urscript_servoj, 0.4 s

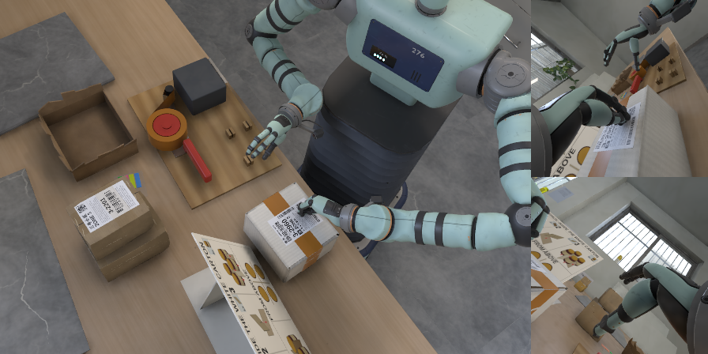R joints 8 36 -50 133 -42 -80 100, 418 -153 165, 83 -6 -56, 56 -5 83, 81, tips 12 -10 103, 18 89 104, 3 89 105. L joints 80 55 -98 107 10 5 62, 447 17 116, 10 -41 -90, -20 88 -43, 0, tips 11 -44 103, 20 -40 103, 3 -45 107. Torso joints 238. Base. Camera 998 182 1282, -42 -23 -88, -60 80 8
servoj([0.1413, 0.6289, -0.8643, 2.3216, -0.7324, -1.3967, 1.7424]) # right
rq_move(0) # right
set_thumb([0.012, -0.010, 0.103]) # right
set_index([0.018, 0.089, 0.104]) # right
set_middle([0.003, 0.089, 0.105]) # right
servoj([1.3880, 0.9575, -1.7033, 1.8623, 0.1677, 0.0836, 1.0752]) # left
rq_move(255) # left
set_thumb([0.011, -0.044, 0.103]) # left
set_index([0.020, -0.040, 0.103]) # left
set_middle([0.003, -0.045, 0.107]) # left
set_torso([0.238])
set_base([0.000, 0.000, 0.0000])

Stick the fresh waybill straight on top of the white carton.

servoj([0.1408, 0.6279, -0.8574, 2.3207, -0.7291, -1.3968, 1.7435]) # right
set_index([0.017, 0.090, 0.105]) # right
servoj([1.3864, 0.8985, -1.6925, 1.8724, 0.1960, 0.0084, 1.0974]) # left
set_thumb([0.010, -0.037, 0.105]) # left
set_index([0.021, -0.042, 0.104]) # left
set_middle([0.003, -0.043, 0.106]) # left
set_base([0.000, 0.000, -0.0003])
